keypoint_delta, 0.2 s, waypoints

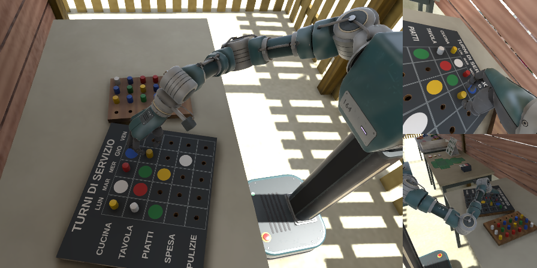R -110 646 391, 0 100 0, -89 0 -45, 29, tips 15 25 124, 24 69 125, 6 68 125, -10 42 58, -22 41 52. Base. Camera 715, 6 82 57, 100 -7 0

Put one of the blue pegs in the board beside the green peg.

R499473528505499501495499500t500498500i500501500m500503500r500499506l500499503 B500500500
